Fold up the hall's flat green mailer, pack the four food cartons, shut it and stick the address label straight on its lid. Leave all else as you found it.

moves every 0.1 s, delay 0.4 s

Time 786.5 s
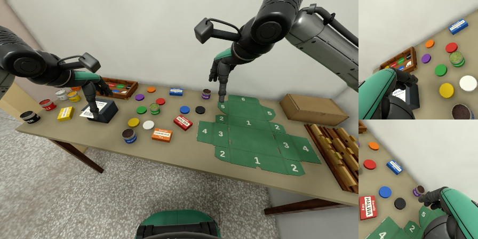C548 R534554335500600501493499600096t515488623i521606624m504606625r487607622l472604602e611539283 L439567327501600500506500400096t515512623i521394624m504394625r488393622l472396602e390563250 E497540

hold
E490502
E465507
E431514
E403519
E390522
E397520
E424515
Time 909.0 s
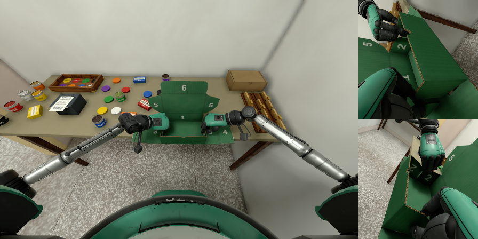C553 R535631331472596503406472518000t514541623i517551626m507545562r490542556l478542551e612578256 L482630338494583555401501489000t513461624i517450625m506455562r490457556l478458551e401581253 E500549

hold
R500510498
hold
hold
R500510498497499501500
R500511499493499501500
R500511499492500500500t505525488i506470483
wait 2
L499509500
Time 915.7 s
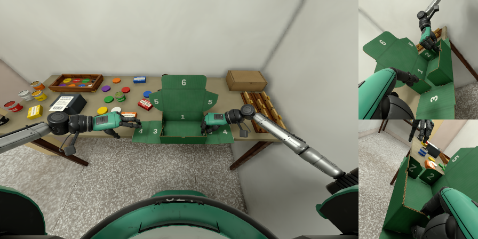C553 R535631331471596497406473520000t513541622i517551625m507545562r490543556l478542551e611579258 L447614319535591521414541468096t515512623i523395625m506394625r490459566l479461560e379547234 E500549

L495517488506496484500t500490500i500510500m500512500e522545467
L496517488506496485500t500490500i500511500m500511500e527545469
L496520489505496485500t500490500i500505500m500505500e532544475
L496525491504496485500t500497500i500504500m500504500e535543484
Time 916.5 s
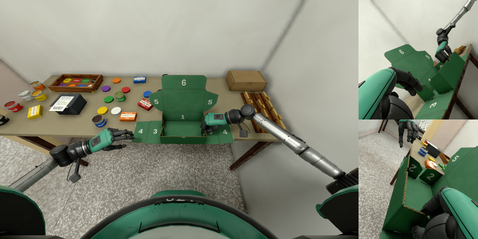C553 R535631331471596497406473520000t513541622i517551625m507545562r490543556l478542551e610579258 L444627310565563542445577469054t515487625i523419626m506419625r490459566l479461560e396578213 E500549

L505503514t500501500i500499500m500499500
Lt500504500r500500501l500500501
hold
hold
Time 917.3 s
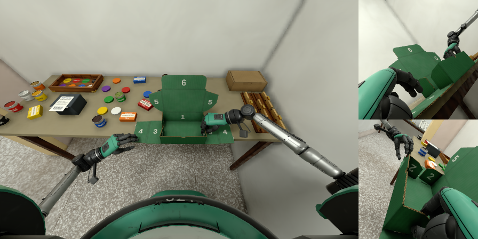C553 R535631331471596497406473520000t513541622i517552625m507545562r490543556l478542551e610579258 L446637315571553546455585471050t515486624i523421625m506421625r490460566l479460560e410592219 E500549

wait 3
L504500509
L508499516
L510491517500501501500
L509481513499502503500
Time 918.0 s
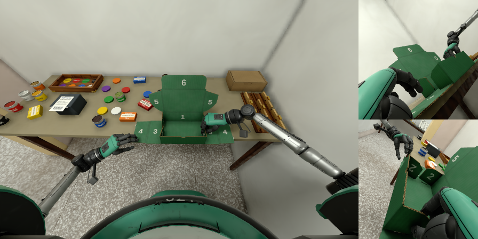C553 R535631331471596497406473520000t513541622i517551625m507545562r490543556l478542551e610579258 L446637315571553546455585471050t515486624i523421625m506421625r490460566l479460560e409592219 E500549

L509470509497503505500
L511463506497504505500e478483497
L516461506497505506500t499499500e476480502
L521462507496506507500
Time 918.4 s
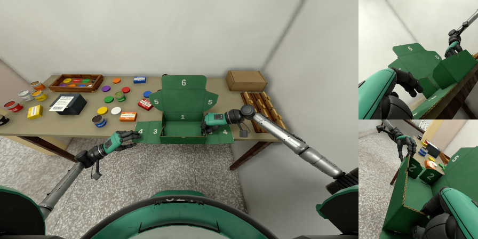C553 R535631331471596497406473520000t513541622i517551625m507545562r490543556l478542551e610579258 L449634320571554545454584471050t515486624i523421625m506421625r490460566l479460560e409592222 E500549

L525465508496506508500
L529469509496506508500t500497500
L534474509496506508500
L537479509497506508500t500496500e488485531
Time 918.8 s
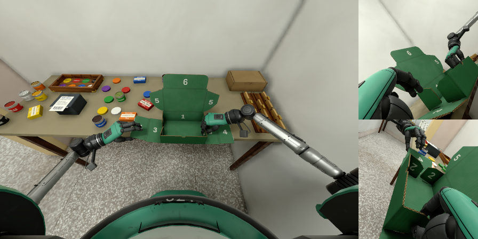C553 R535631331471596497406473520000t513541622i517551625m507545562r490543556l478542550e610579258 L456617323568564536444577471052t515488624i523421625m506421625r490460566l479460560e400584223 E500549

L540485507497506509500e492487533
L541490504497506510500
L542496503497506510500
L542502502497506510500
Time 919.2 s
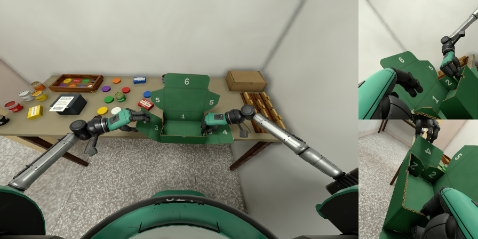C553 R535631331471596497406472520000t513541622i517551625m507545562r490543556l478542551e610579258 L470606326563574526432568472051t515487625i523421625m506421625r490460566l479460560e393577233 E500549

L542509501497507511500
L538513501497507511500
L524510501498504507500t501495499
L509505501
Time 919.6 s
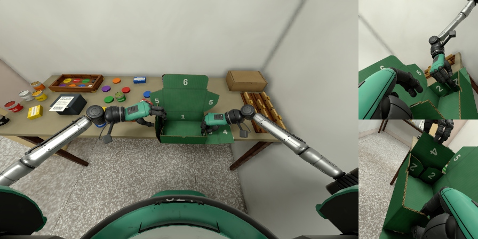C553 R535631331471596497406472520000t513541622i517551625m507545562r490543556l478542551e610579258 L486604327554582518421557476050t515486625i523421625m506421625r490460566l479460560e395576248 E500549

Lt502496499
hold
Lt502498500
L498500501
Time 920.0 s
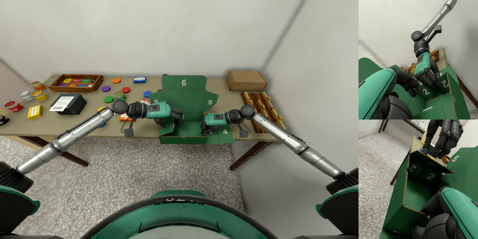C553 R535631331471596497406473520000t513541622i517552625m507545562r490543556l478542551e610579258 L498608327544589511413545480050t514486624i523421625m506421625r490460566l479460560e400577257 E500549

L481495502499501500500t501499501
L461489504499502501500t501500501
L451486505500502501500t501502501
L450487505500502500500
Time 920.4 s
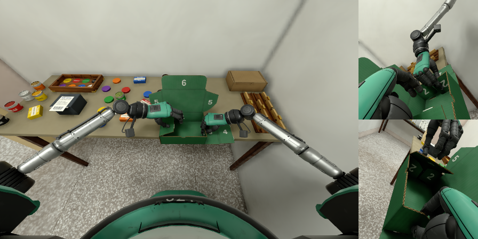C553 R535631331472596497406473520000t513541622i517552625m507545562r490543556l478542551e611579258 L498608327544589511413546480048t515484624i523421625m506421625r490460566l479460560e400577257 E500549

L450490505499503500500t500502500e483481489
L450495505499504501500t499501500
L449501505499505501500
L449507505499506500500
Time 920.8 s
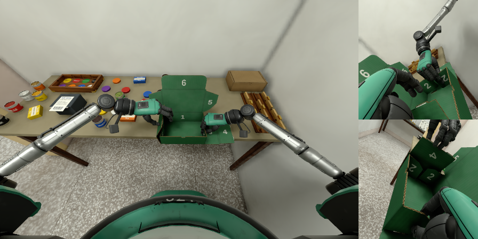C553 R535631331472596497406473520000t513541622i517552625m507545562r490543556l478542551e611579258 L481604327544589510412545482048t516484625i523421625m506421625r490460566l479460560e392571251 E500549

L449510505500507499500
L453512504500507499500
L471509503
L490504502499502500500
